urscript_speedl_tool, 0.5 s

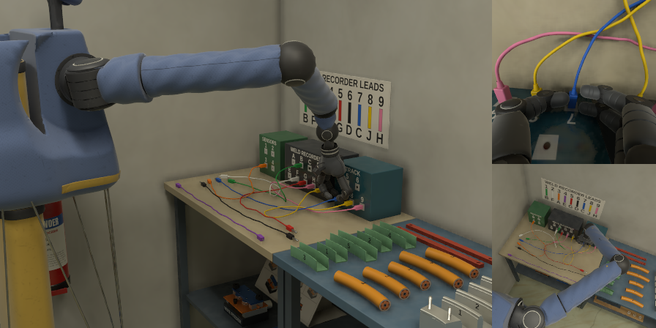R 311 698 2079, 16 97 16, -55 -4 84, 15, tips 0 -19 158, 15 19 159, -15 19 160. Base. Camera 739, 0 26 97, 100 2 0

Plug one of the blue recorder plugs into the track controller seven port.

speedl(in_tool([0.061, 0.009, -0.092, 0.00, 0.00, 0.00]), a=5)
rq_move(211)
set_thumb([0.000, -0.001, -0.002])
set_index([0.000, 0.000, 0.001])
set_middle([0.000, -0.001, 0.001])
set_base([0.000, 0.000, 0.000])
